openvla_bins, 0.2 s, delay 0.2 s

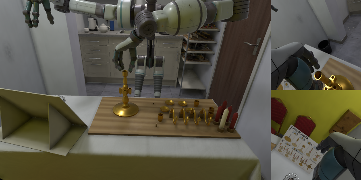R -471 -347 834, -1 89 46, -16 45 -88, 119, tips 21 -14 152, 30 130 154, 6 130 155. L -51 -116 854, -2 89 45, 87 24 -43, 34, tips 22 -31 153, 34 -86 154, 9 -85 154. Base. Camera 565, 1 -89 -46

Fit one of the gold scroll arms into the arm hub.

128 128 128 128 128 128 255 128 128 128 128 128 128 128 128 128 165 136 121 131 119 122 73 128 128 128 128 128 128 128 128 128 128 128 128
